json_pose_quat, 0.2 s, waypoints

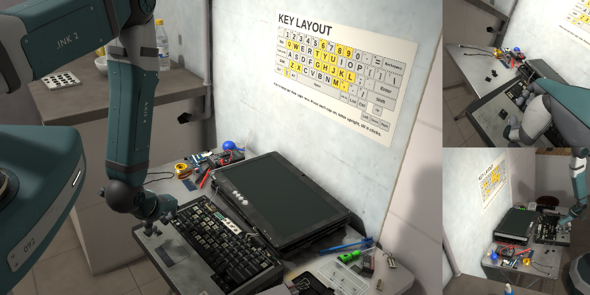R 201 361 56, -13 11 -99, 60 80 1, 14, tips 17 26 106, 17 68 108, 6 43 75. Base. Camera 387 -313 695, -4 86 -51, 100 5 0
{"arm": {"position": [0.201, 0.361, 0.056], "rotation": [0.077, -0.315, -0.945, -0.030], "gripper": 0.014, "thumb": [0.017, 0.026, 0.106], "index": [0.017, 0.068, 0.108], "middle": [0.006, 0.043, 0.075]}, "base": [0.000, 0.000, 0.000]}

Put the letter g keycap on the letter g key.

{"arm": {"position": [0.199, 0.362, 0.052], "rotation": [0.080, -0.317, -0.945, -0.033], "thumb": [0.017, 0.027, 0.106]}}
